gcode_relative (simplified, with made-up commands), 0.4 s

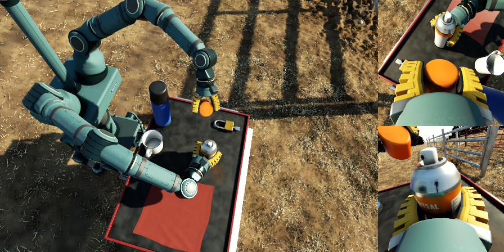R 752 -170 80, 26 95 -15, 96 -26 0, 61. L 700 -46 183, 20 -55 -81, -93 -38 3, 59. Camera 738 -527 936, -10 46 -88, 97 25 2

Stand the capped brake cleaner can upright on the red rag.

T1 G91 G1 X0.0 Y0.0 Z0.0 A0.0 B0.0 C0.0 S51.9
T2 G91 G1 X15.2 Y-41.2 Z40.0 A-18.5 B-7.4 C0.1 S53.3
